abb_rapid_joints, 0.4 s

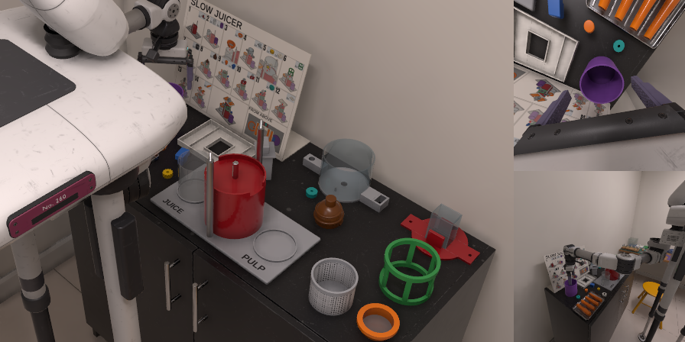R joints -77 92 90 76 88 91 141, 714 383 136, -1 -1 -100, -64 77 0, 110. Torso joints 665. Base. Camera -380 -844 1267, 58 48 -66, 67 -74 5
MoveAbsJ [-76.9,91.9,90.3,75.7,87.7,90.5,141.2], vmax, fine, tool0;
g_MoveTo 110.0;
Set_torso [665.3];
Set_base [0.0,0.0,0.0];

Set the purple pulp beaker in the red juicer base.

MoveAbsJ [-75.9,91.8,90.5,73.4,88.1,90.1,142.6], vmax, fine, tool0;
Set_base [-0.2,-0.1,0.0];
